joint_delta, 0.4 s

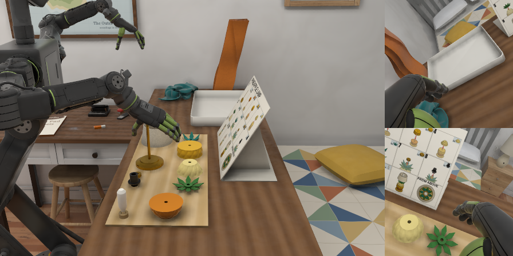R joints 92 81 -92 124 -114 55 -112, 458 -264 193, 7 30 -95, 98 -20 1, 96, tips 15 -22 118, 21 115 118, 4 116 120, -13 117 116, -28 113 95. L joints 45 109 -18 115 103 -74 18, 355 467 344, 0 0 -100, -100 0 0, 96, tips 15 12 123, 21 -106 124, 4 -106 125, -13 -107 122, -28 -104 102. Torso joints 464. Base. Camera 458 -1341 650, 10 92 -38, 99 -11 -1

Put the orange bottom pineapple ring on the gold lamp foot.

R397561453372544288379500t500500500i500500500m500500500 B500500500
